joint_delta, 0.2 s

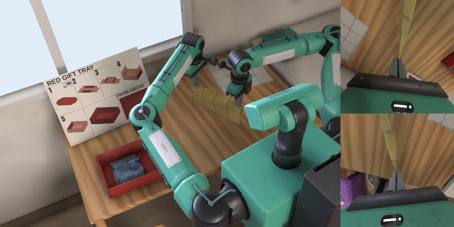R joints 108 42 -91 121 108 -93 59, 454 -146 925, -1 1 -100, 35 -94 -1, 2. L joints 95 2 -79 65 90 -103 -95, 653 -72 925, 0 0 -100, -37 93 0, 2. Torso joints 454. Base. Camera -402 554 2040, 63 -29 -72, -51 -86 -9

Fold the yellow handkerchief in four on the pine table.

R509486495520507515617498 L499480499491499502426498 B500500500
